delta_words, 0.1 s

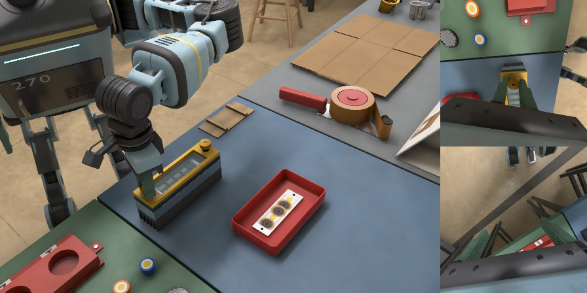R -514 557 633, 0 100 0, 91 0 40, 110. L -177 611 583, 0 100 1, -52 0 86, 23. Base. Camera 715, -4 66 75, 100 5 0

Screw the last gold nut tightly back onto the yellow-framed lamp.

R down 1 L right 0 cw 28 close 5 B500500500
